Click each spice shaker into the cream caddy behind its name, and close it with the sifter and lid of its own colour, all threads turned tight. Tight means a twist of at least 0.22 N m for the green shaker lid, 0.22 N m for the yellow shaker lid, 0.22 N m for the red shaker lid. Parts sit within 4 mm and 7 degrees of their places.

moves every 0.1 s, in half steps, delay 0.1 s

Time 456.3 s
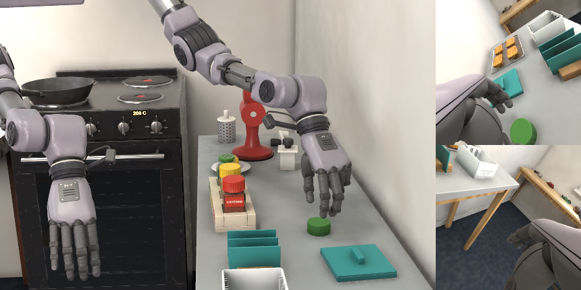C517 R438621486500600500530500405096t515488623i526605624m505606625r484606622l460602603e374549565 L544615517500600500468500595054t515488624i524418625m505417625r489460566l473462559e484545597

L500546500t500497500i500504500m500504500r500501500
L503528501t500496500i500505500m500505500r500500501l500500501
L501514502
Lt500496500i500505500m500505500
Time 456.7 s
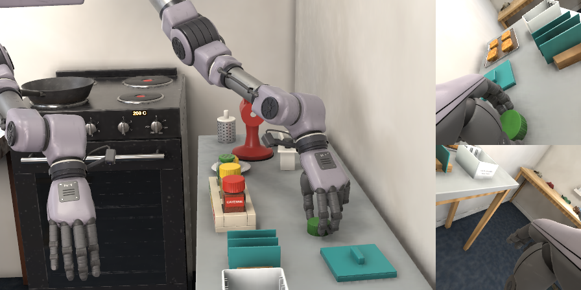C517 R438621486500600500530500405096t515488623i526605624m505606625r484606622l460602603e374549565 L544621517500600500468500595045t515483624i523424625m505423625r489460566l473463560e484541592

Lt500497500i500504500m500505500
Lt500497500i500504500
Lt500501500i500504500m500499500
L500496500t500498500i500501500m500501500r500500499
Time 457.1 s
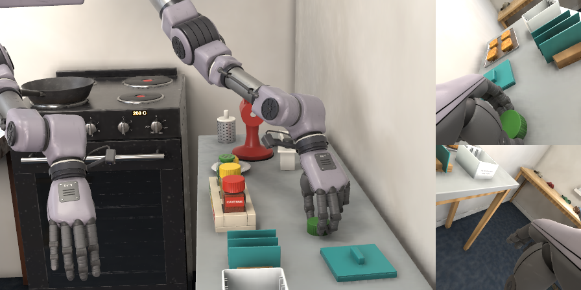C517 R438621486500600500530500405096t515488623i526605624m505606625r484606622l460602603e374549565 L544621517500600500468500595041t515482624i523427625m505426625r489460567l473462560e484541591

L500474500t501493499i500501500m500503499r500500498l500500498
L498446501502498499500t501487498i500503499m500506498r500500497
L488422512502488499500i500504499m500505499r500500497l500500497
L476412524500476500500i500506499m500506499r500500497
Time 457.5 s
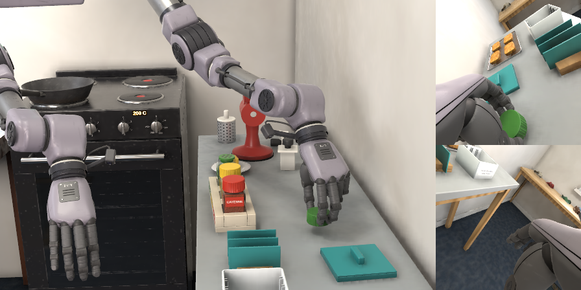C517 R438621486500600500530500405096t515488623i526605624m505606625r484606622l460602603e374549565 L543611518501600501465500594039t515480624i523427625m505426625r489460564l473462558e483548600

L457426546500458500500r500500497l500500498
L439442565500438500500r500500497l500500498
L424462580498426501500r500500497l500500498
L421472584498420501500
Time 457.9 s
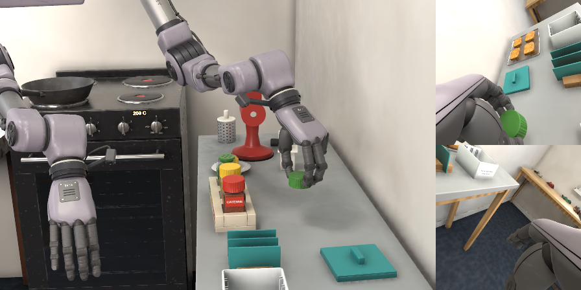C517 R438621486500600500530500405096t515488623i526605624m505606625r484606622l460602603e374549565 L532598530501600500432501573038t515480624i523427625m505427625r489460560l473462555e474561617

L420474584500418500500r500499497l500499498
L421476584500418500500
L421476584501418502500
L421478584503418501500r500499499l500499498
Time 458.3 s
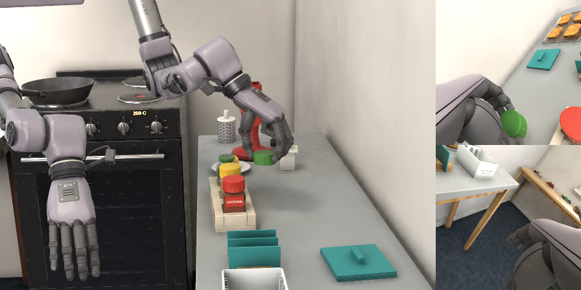C517 R438621486500600500530500405096t515488623i526605624m505606625r484606622l460602603e374549565 L516593547501600499403501524038t515480624i523427625m505427625r488459557l473461553e457568624

L421482584503418501500
L423490578503424501500
L445512558503444501500r500499499l500499499
L468536532503468501500
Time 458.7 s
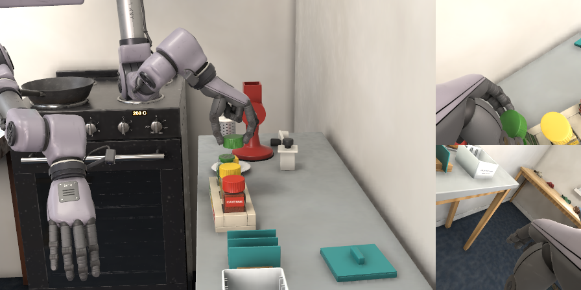C517 R438621486500600500530500405096t515488623i526605624m505606625r484606622l460602603e374549565 L502591563501600499404501473038t515480624i523427625m505427625r488458556l472460551e442570625

L488536512
L497518503
hold
L499500498500500500500
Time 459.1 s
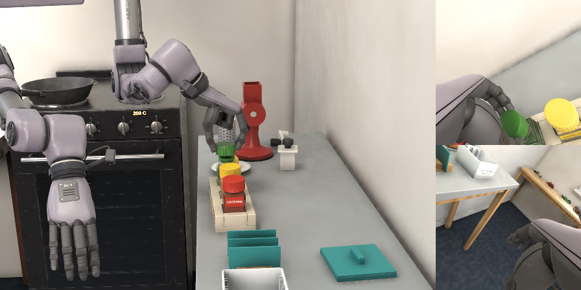C517 R438621486500600500530500405096t515488623i526605624m505606625r484606622l460602603e374549565 L500596564501600501405501468038t515480624i523427625m505427625r488457556l472460551e440570626

hold
L500500500
L502504499
L504506498499500503500
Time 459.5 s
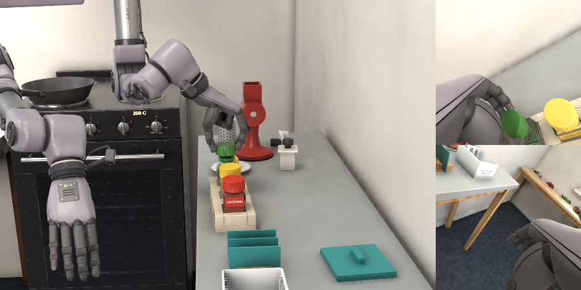C517 R438621486500600500530500405096t515488623i526605624m505606625r484606622l460602603e374549565 L500596564501600500405501468038t515480624i523427625m505427625r488457556l472460551e440570626

L504508498
L502510499
L500512500
L500514500
